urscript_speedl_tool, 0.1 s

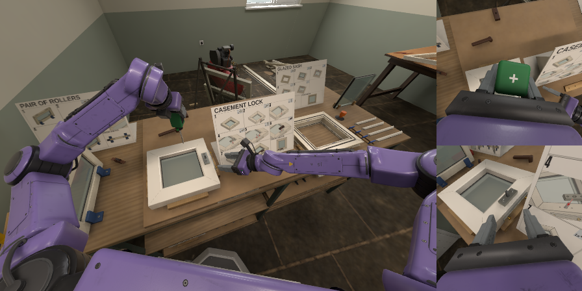R 28 523 358, -76 53 38, 44 0 90, 59. L -154 325 436, 5 82 57, 100 1 -10, 46. Base. Head 8 49. Camera 1496, 0 76 65, 100 0 0

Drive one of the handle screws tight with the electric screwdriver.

speedl(in_tool([0.000, 0.000, 0.000, 0.00, 0.00, 0.00]), a=5) # right
rq_move(95) # right
speedl(in_tool([-0.022, 0.208, 0.084, -0.33, -0.01, 0.60]), a=5) # left
rq_move(157) # left
set_base([0.000, 0.000, 0.00])
set_head([0.00, 0.00])
